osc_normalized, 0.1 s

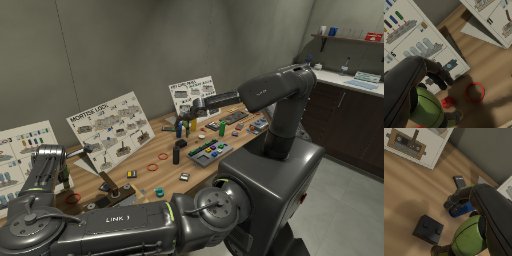R 600 -220 98, -1 0 -100, 100 -3 -1, 64, tips 15 7 124, 24 87 126, 6 86 126, -10 40 66, -21 39 59. L 573 384 126, 0 -1 -100, -100 7 0, 42, tips 15 -18 124, 23 -75 125, 6 -75 126, -10 -41 66, -21 -39 59. Base. Camera -117 473 703, 59 -64 -50, -70 -71 7

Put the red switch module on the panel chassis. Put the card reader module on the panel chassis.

[0.001, 0.000, -0.029, 0.000, 0.000, 0.000, -0.33, 0.000, 0.000, 0.000, 0.000, 0.000, 0.000, 0.000, 0.000, 0.000, 0.000, 0.000, 0.000, 0.000, 0.000, 0.000, 0.080, 0.102, -0.044, 0.000, -0.001, -0.005, 0.12, 0.000, 0.000, 0.000, 0.000, 0.000, 0.000, 0.000, 0.000, 0.000, 0.000, 0.000, 0.000, 0.000, 0.000, 0.000, 0.000, 0.000, 0.000]
